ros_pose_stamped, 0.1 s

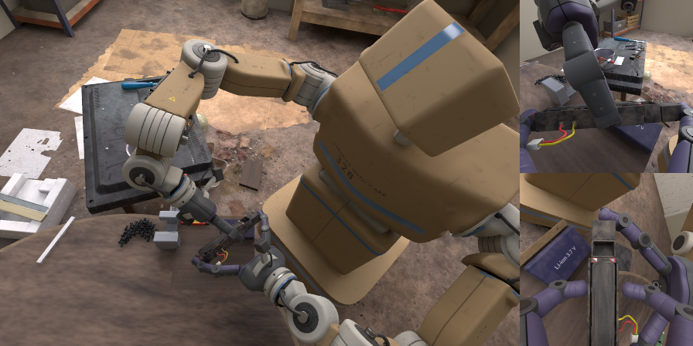R 484 -95 584, -36 63 -69, 0 74 67, 35, tips 0 -28 130, 0 24 130. L 492 -104 586, 1 -92 -40, -100 -1 0, 126, tips 0 87 138, 0 -87 137. Camera 624 52 1121, -45 -37 -82, -76 64 13
right_pose: {position: {x: 0.4845, y: -0.0954, z: 0.5836}, orientation: {x: 0.064, y: -0.917, z: -0.354, w: 0.172}}
right_gripper: {position: 0.0355}
right_thumb: {thumb_x: 0.0000, thumb_y: -0.0276, thumb_z: 0.1300}
right_index: {index_x: 0.0000, index_y: 0.0245, index_z: 0.1304}
left_pose: {position: {x: 0.4923, y: -0.1037, z: 0.5857}, orientation: {x: 0.594, y: -0.590, z: 0.388, w: 0.385}}
left_gripper: {position: 0.1261}
left_thumb: {thumb_x: 0.0000, thumb_y: 0.0865, thumb_z: 0.1384}
left_index: {index_x: 0.0000, index_y: -0.0866, index_z: 0.1369}

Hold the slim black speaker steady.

right_pose: {position: {x: 0.4850, y: -0.1009, z: 0.5889}, orientation: {x: 0.064, y: -0.917, z: -0.353, w: 0.172}}
right_gripper: {position: 0.0351}
right_thumb: {thumb_x: 0.0000, thumb_y: -0.0268, thumb_z: 0.1299}
right_index: {index_x: 0.0000, index_y: 0.0242, index_z: 0.1303}
left_pose: {position: {x: 0.4922, y: -0.1036, z: 0.5859}, orientation: {x: 0.594, y: -0.590, z: 0.388, w: 0.385}}
left_thumb: {thumb_x: 0.0000, thumb_y: 0.0500, thumb_z: 0.1501}
left_index: {index_x: 0.0000, index_y: -0.0326, index_z: 0.1480}
